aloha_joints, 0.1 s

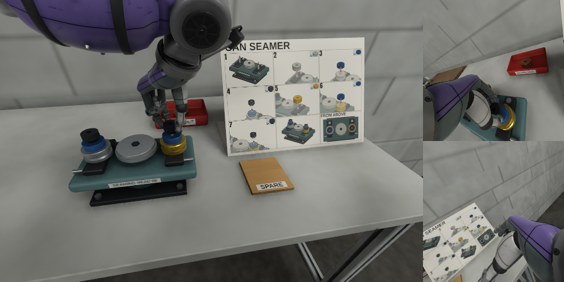R joints 52 69 23 121 -94 74 -106, 496 -300 228, 33 77 -55, 91 -42 -4, 96, tips 15 -12 123, 21 106 124, 4 106 125, -13 107 122. L joints 164 36 -116 110 91 -105 130, 507 203 141, 0 0 -100, -38 -92 0, 24, tips 17 -26 124, 24 -65 125, 6 -65 125, -11 -43 56. Torso joints 296. Base. Camera 204 25 343, 78 23 -59, 28 -96 0
[2.865, 0.636, -2.026, 1.917, 1.590, -1.825, 2.264, 0.25, 0.017, -0.026, 0.124, 0.024, -0.065, 0.125, 0.006, -0.065, 0.125, -0.011, -0.043, 0.056, 0.908, 1.196, 0.406, 2.104, -1.641, 1.288, -1.843, 1.00, 0.015, -0.012, 0.123, 0.021, 0.106, 0.124, 0.004, 0.106, 0.125, -0.013, 0.107, 0.122, 0.296, 0.000, 0.000, 0.000]

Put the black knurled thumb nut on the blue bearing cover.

[2.770, 0.849, -1.849, 2.091, 1.375, -1.705, 1.809, 0.10, 0.017, -0.041, 0.121, 0.022, -0.058, 0.123, 0.006, -0.058, 0.123, -0.011, -0.043, 0.056, 0.910, 1.199, 0.404, 2.104, -1.640, 1.288, -1.842, 1.00, 0.015, -0.012, 0.123, 0.021, 0.106, 0.124, 0.004, 0.106, 0.125, -0.013, 0.107, 0.122, 0.295, 0.000, 0.000, 0.000]
